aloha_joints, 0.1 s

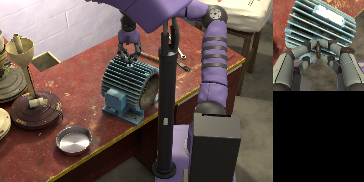R joints 8 56 93 96 124 -89 -1, 404 326 283, 0 0 -100, -1 -100 0, 3, tips 19 -10 146, 18 9 147, -18 9 146, -18 -9 146. Torso joints 517. Camera -1092 129 1485, 73 8 -68, 10 -100 -2
[0.139, 0.974, 1.629, 1.675, 2.173, -1.557, -0.009, 0.02, 0.019, -0.010, 0.146, 0.018, 0.009, 0.147, -0.018, 0.009, 0.146, -0.018, -0.009, 0.146, 0.517]

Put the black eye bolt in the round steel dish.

[0.134, 0.961, 1.636, 1.665, 2.186, -1.567, -0.007, 0.00, 0.019, 0.002, 0.140, 0.018, -0.012, 0.137, -0.018, -0.007, 0.137, -0.018, 0.009, 0.137, 0.517]
